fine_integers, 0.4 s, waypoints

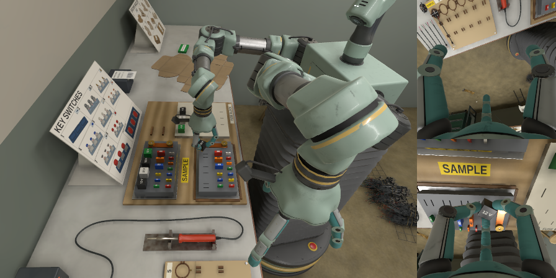R 484 -27 99, 0 -1 -100, -62 -78 0, 25, tips 0 -19 144, 20 9 146, -19 9 145. L 430 439 353, 0 0 -100, 0 -100 0, 142, tips 0 82 147, 71 -41 147, -71 -41 147. Base. Camera 617 605 754, -17 -69 -70, -98 21 4
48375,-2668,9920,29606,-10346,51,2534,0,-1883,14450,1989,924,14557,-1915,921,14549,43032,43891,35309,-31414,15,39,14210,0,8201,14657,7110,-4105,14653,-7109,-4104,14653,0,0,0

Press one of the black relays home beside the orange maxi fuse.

47942,3193,8879,31235,-3232,-37,1040,0,-1509,14301,690,623,14056,-774,556,14089,43025,43931,35294,-31410,15,39,14210,0,8202,14656,7110,-4105,14653,-7109,-4104,14653,0,15,3
